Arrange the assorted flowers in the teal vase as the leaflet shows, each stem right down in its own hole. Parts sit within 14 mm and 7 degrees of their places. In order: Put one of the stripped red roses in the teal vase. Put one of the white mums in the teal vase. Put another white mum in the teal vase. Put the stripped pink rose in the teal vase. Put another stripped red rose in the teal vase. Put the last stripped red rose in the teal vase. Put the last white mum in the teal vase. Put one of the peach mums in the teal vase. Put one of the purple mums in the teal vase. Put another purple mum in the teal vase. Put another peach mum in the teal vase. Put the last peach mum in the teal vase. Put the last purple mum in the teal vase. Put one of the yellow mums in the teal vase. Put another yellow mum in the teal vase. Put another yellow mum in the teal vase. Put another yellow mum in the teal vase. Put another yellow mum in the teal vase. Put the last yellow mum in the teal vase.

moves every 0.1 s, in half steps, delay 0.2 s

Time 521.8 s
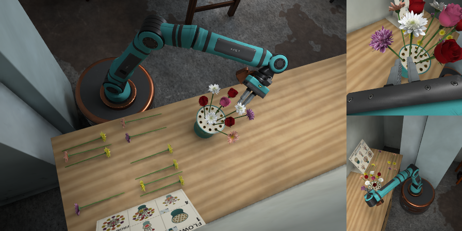C567 R599726360448557436415460533014

R415396422526514467500
R392422406527516468500
R380452400526516469500
R371472398526518469500
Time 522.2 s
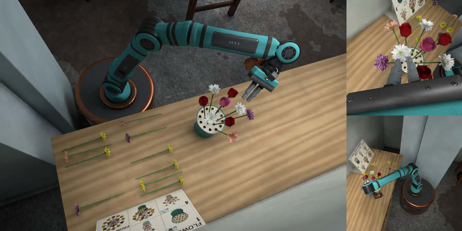C567 R594702355457575449410472534014

R368490399527520472500
R364504401527520472500
R363518403525522474500
R361526406523522474500
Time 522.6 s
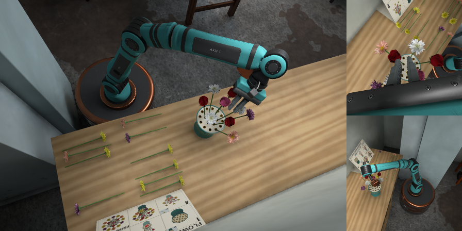C567 R574696338467588466410481539014

R361536409522522476500
R363544410519522476500
R363552413516522480500
R364560416514522480500
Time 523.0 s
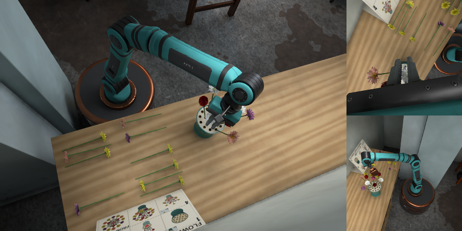C567 R554700324476595481412487547014

R364564418513522482500
R366568419513522482500
R366572419513522482500
R367574422510522482500
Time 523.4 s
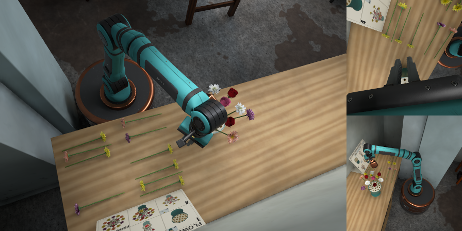C567 R530710308488599494418493557014

R368574423510522482500
R369576426510524482500
R370580424511524484500
R369582426511524484500
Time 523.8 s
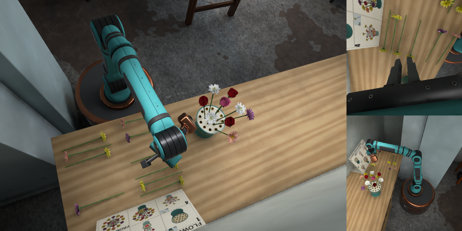C567 R508723294498600502426497567014

R370582424510524482500
R370582427511524481500
R373582427511524481500
R372584428511524481500
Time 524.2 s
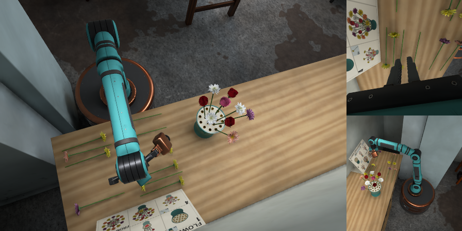C567 R487736282509599508435499576014

R374586430511524481500
R374586430511524481500
R375588431511524481500
R380588431511524481500
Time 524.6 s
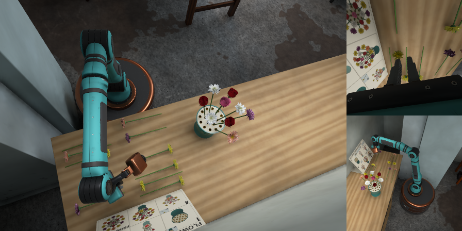C567 R466750269522597513446501584014

R392586438510522482500
R410580447507520486500
R441570466505514489500
R470556484
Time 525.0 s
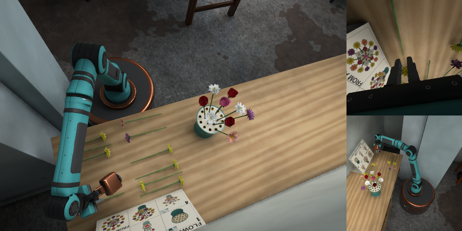C567 R446765258535592516458500591014

R492536497
hold
hold
hold
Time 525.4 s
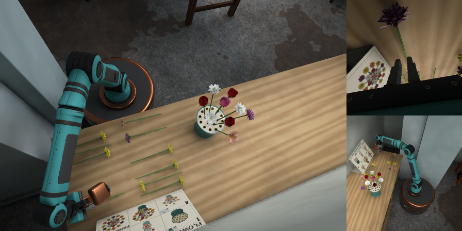C567 R439775253540590516464500593014

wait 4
R503496502
hold
hold
hold
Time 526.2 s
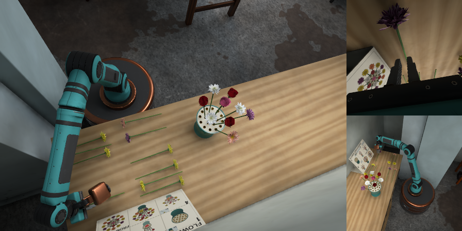C567 R439777253540590515464500593014

hold
R507512507500500500514
R515528510
R523548513500502500500
R527556514
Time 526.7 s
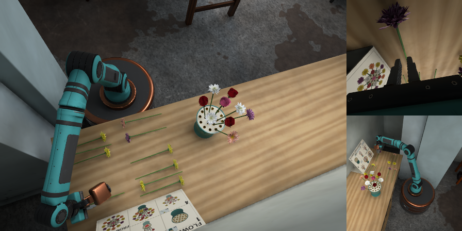C567 R439777253540590515464500593015

R525554513
R524546512
R516532509
R510518507
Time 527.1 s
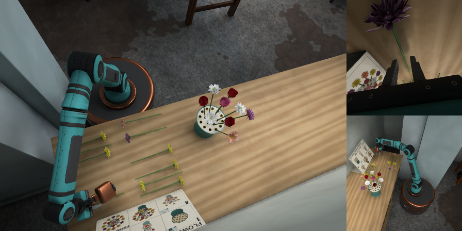C567 R443784255540590515465500594028

hold
R502500504
hold
hold
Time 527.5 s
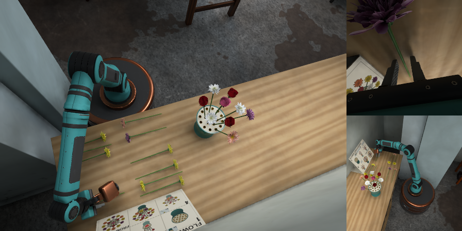C567 R445790256540590515465500594028

R502498501500500500478
hold
hold
hold
hold
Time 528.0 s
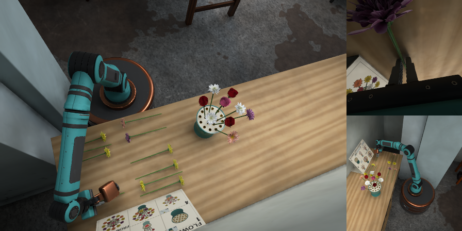C567 R445790256540590515465500594009

hold
R501470503
R504440505502502501500
R527410524515514506500
R554398545531530512500
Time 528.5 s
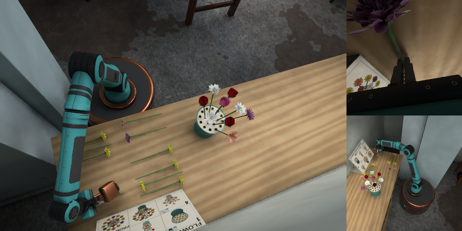C567 R445790256540590515465500594004

R581400566545544519500
R596410579555552523500
R606422586561556525500
R613430590562558526500
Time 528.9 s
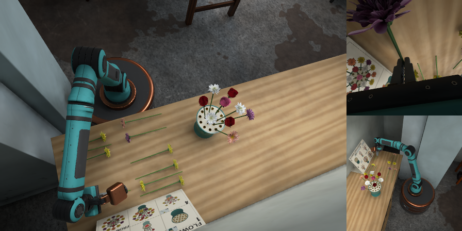C567 R454773263537589524482481597004

R617436591561558528500
R619438592561558528500
R620440590561556528500
R620440590563556529500
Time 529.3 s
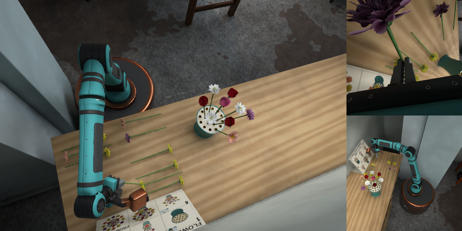C567 R473762277535583542518449584004

R623442590563556529500
R624442588562556530500
R623444585562554530500
R622444584564554530500
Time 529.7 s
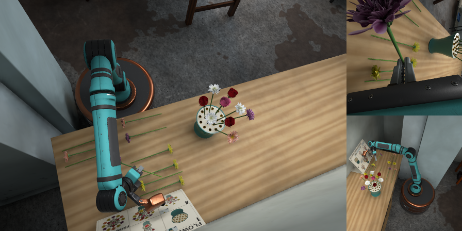C567 R490754289538574556547433557004

R623444583564552530500
R622442580566552531500
R621440579568548532500
R619438575570546532500
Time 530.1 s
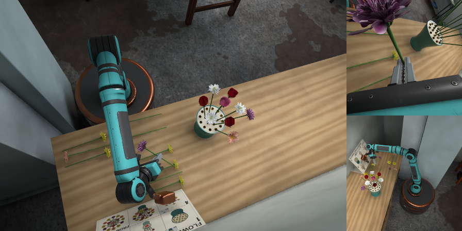C567 R512744304546557568573432508004

R615436572572542533500
R612436570573538531500
R609436568575534532500
R605438566574532530500
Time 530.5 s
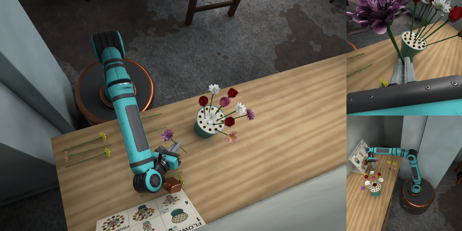C567 R531734316555539574581453465004

R599448561570530529500
R587462553561526525500
R567486544545518519500
R547508535529512510500
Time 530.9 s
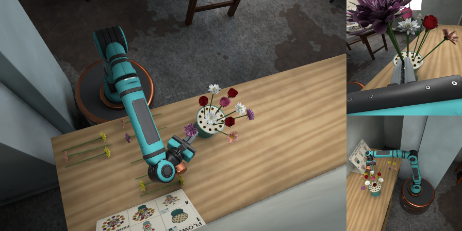C567 R548725327563519575578487438004

R527514521
hold
hold
hold
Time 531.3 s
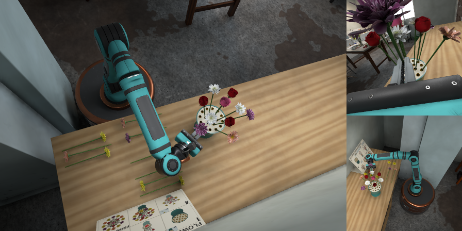C567 R556726332567510574574503432004

hold
hold
hold
R497498501
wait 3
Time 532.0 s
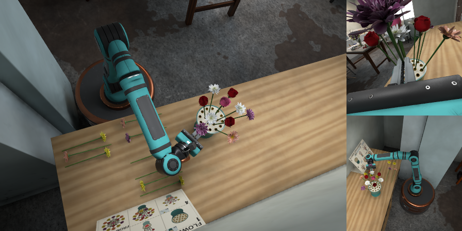C567 R556726332567510573573503432004

R499502504
R501508506
R505518511
R508530513
R514544519
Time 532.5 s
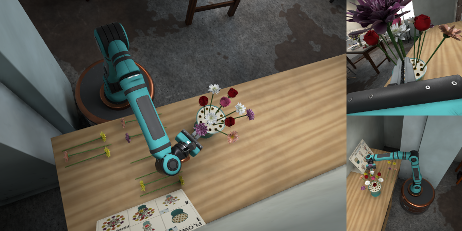C567 R556727332567510573573503432004

R517554524
R518558527
R517554524
R512542521
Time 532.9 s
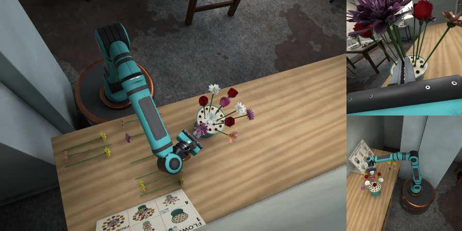C567 R559735335567510573573503432004

R510528514
hold
R501506503
R499500502
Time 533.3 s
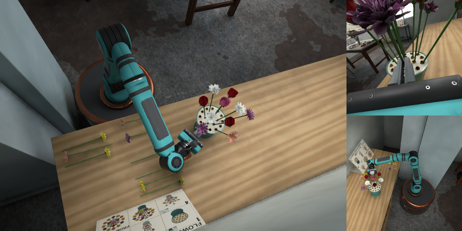C567 R561742338567510573573503432004

hold
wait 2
R499498502500500500524
hold
hold
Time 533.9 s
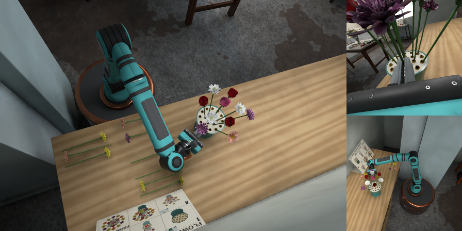C567 R561742338567510573573503432004

hold
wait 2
R483502486500502500500
R469506471
R459496462493498500500
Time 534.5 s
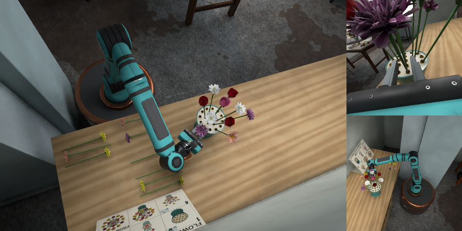C567 R561742338567510573573503432028

R455482464483492496500
R448472474471484492500
R440470485460480487500
R428476502450472480500
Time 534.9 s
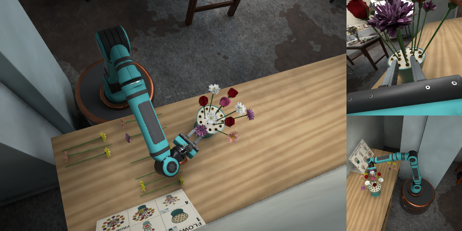C567 R555741332566513574574499433028

R417486515444466476500
R410498528438460470500
R407508536436458466500
R411520538436456463500
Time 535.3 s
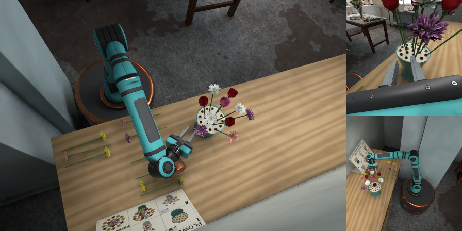C567 R543738332557528578582474449028

R412530539436454463500
R415538538436452463500
R416540537437450461500
R416542537439450462500
